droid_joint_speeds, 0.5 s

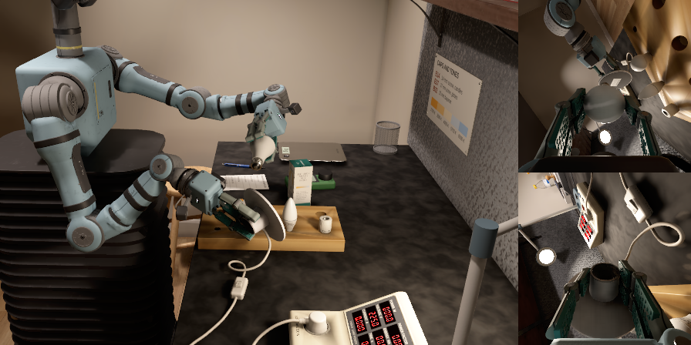R joints 8 9 129 -25 -73 -39, 481 -351 119, 82 -48 -31, -4 49 -87, 45. L joints 67 -14 37 69 -92 166, 507 -133 206, -17 -95 -25, 50 14 -85, 60. Torso joints 211. Camera 495 -1289 646, 0 91 -40, 100 1 2

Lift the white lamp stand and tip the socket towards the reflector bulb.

[0.09, -0.11, 0.07, 0.01, -0.17, 1.05, 0.75, 0.00, 0.00, 0.00, 0.00, 0.00, 0.00, 0.53, 0.000]
